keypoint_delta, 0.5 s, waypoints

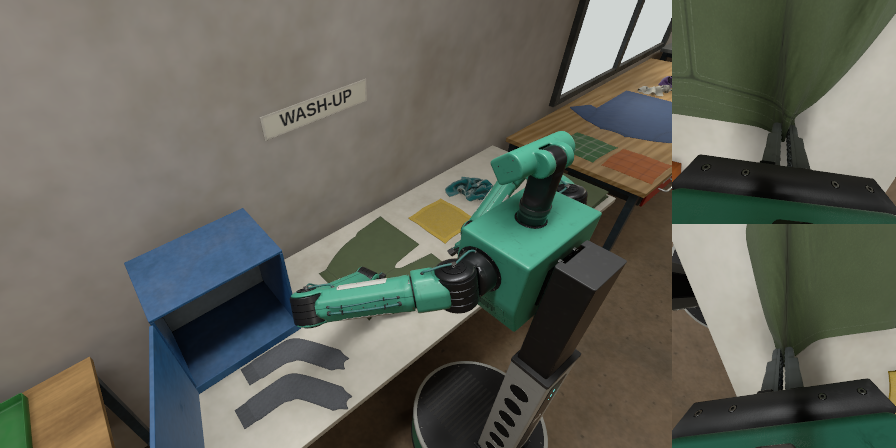R 444 1247 1103, -1 100 0, -59 0 81, 4. L 23 1282 927, 0 100 0, 58 0 -82, 8. Base. Camera 1326, -5 65 75, 100 8 0

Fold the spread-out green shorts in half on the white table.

R467426546499499504504500496 L486462521496501502501501495 B500500500
